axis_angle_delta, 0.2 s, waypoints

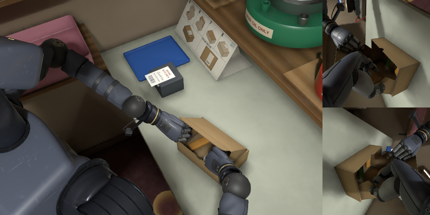R 475 -230 125, 76 -2 -66, -7 99 -10, 0, tips 16 31 124, 19 44 123, 6 45 63, -10 43 56, -22 41 51. L 499 -58 124, 72 -20 -66, 34 94 9, 22, tips 15 -18 124, 15 -66 125, 6 -44 73, -10 -40 64, -21 -40 57. Base. Camera -7 -452 1064, 45 44 -78, 61 -79 -10

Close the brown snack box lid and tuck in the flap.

right position: 0.1 0.0 -0.1; rotation: 0.44 0.89 -0.14 0.5; thumb: -0.1 1.5 -0.5; index: 0.1 -1.3 -0.7; middle: 0.0 0.0 0.1; ring: 0.0 0.0 0.0; little: 0.1 -0.1 0.1
left position: -2.8 0.4 1.0; gripper: 1.2; thumb: 0.0 -1.0 0.0; index: -0.1 -0.1 0.0; middle: 0.0 0.0 0.1; ring: 0.0 0.0 0.2; little: 0.0 0.0 0.2
base: 0.0 0.0 0.0
